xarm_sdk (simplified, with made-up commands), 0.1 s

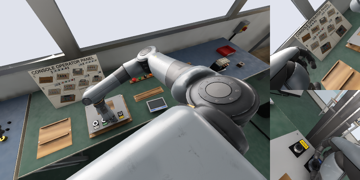R 365 -14 57, -2 1 -100, -100 -9 2, 14, tips 17 25 107, 26 68 109, 6 44 75, -13 40 67. L 420 394 290, 0 0 -100, -91 42 0, 19, tips 18 -21 108, 26 -70 109, 6 -44 75, -13 -40 67. Base. Head -33 57. Camera 109 -36 715, 45 -29 -84, -54 -84 0
right.set_servo_cartesian([365.3, -13.9, 56.9, 179.1, 0.6, -85.0])
right.set_gripper_position(123)
right.move_thumb(17.4, 25.4, 107.4)
right.move_index(25.9, 67.9, 109.0)
right.move_middle(5.6, 43.8, 75.1)
right.move_ring(-13.1, 40.4, 66.5)
left.set_servo_cartesian([419.7, 394.2, 290.3, 180.0, 0.0, -114.5])
left.set_gripper_position(168)
left.move_thumb(17.8, -21.5, 108.1)
left.move_index(26.1, -70.4, 108.7)
left.move_middle(5.6, -43.6, 74.6)
left.move_ring(-13.1, -40.4, 66.6)
base.move(0.0, 0.0, 0.0)
head.move(-32.7, 57.3)

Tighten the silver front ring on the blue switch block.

right.set_servo_cartesian([366.8, -15.4, 56.5, 179.0, 0.3, -106.4])
right.set_gripper_position(0)
right.move_thumb(19.3, 40.8, 101.9)
right.move_index(24.4, 50.4, 101.0)
right.move_middle(5.6, 43.8, 72.7)
right.move_ring(-13.1, 40.4, 64.1)
left.set_servo_cartesian([419.4, 393.1, 290.7, 180.0, 0.0, -114.6])
left.set_gripper_position(172)
left.move_thumb(18.3, -21.6, 108.1)
left.move_index(26.2, -70.3, 108.7)
left.move_middle(5.6, -44.0, 74.3)
left.move_ring(-13.2, -40.4, 66.7)
head.move(-32.6, 57.3)
